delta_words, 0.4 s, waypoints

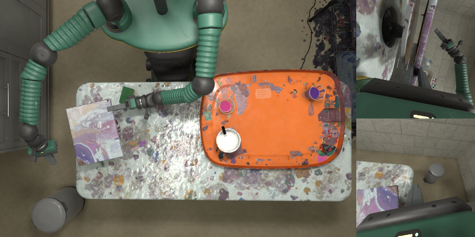R -652 1255 -202, -2 80 -60, -95 -20 -24, 0. L -405 1355 55, -98 1 -21, -1 -100 -1, 15. Base. Camera 1483, -4 100 0, 100 4 0

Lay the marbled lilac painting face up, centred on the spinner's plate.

R right 2 up 1 open 1 L right 1 down 5 near 1 ccw 1 tipleft 1 close 15 B500500500
